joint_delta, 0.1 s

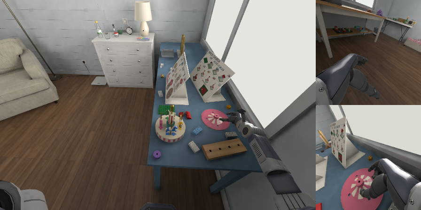R joints 61 44 -70 56 50 -19 54, 660 -413 838, 60 48 -64, 63 -78 0, 42, tips 15 8 125, 15 86 126, 6 43 74, -10 40 66, -22 39 59. L joints -42 -37 2 67 -28 -84 -134, 45 438 629, 37 67 -64, 87 -49 0, 96, tips 15 12 123, 21 -106 124, 4 -106 125, -13 -107 122, -28 -104 102. Torso joints 607. Base. Head 3 45. Camera 113 4 1471, 71 4 -71, 5 -100 0

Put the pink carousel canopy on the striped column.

R476503505474504515500497t500503500i500497500m500500500r500500500 L500500501500500500499500
